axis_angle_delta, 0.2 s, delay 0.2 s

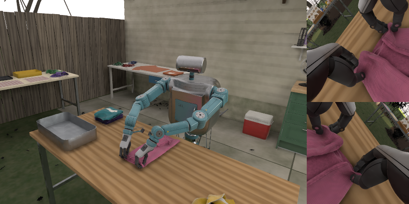R 710 -80 816, -3 -2 -100, 95 30 -3, 4, tips 16 39 122, 21 57 124, 4 58 124. L 706 56 815, -3 1 -100, -96 28 3, 4, tips 16 -40 122, 21 -58 124, 4 -59 124. Base. Camera 1425 732 1576, -72 -60 -34, -65 76 2

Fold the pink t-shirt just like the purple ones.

right position: -0.1 0.0 -0.1; gripper: 0.0; thumb: 0.0 0.7 -0.2; index: 0.0 -0.5 -0.1; middle: 0.0 -0.4 -0.1
left position: -0.1 0.1 -0.1; gripper: 0.0; thumb: 0.0 -0.5 -0.1; index: -0.1 0.4 -0.1; middle: 0.0 0.2 -0.1
base: 0.0 0.0 0.0
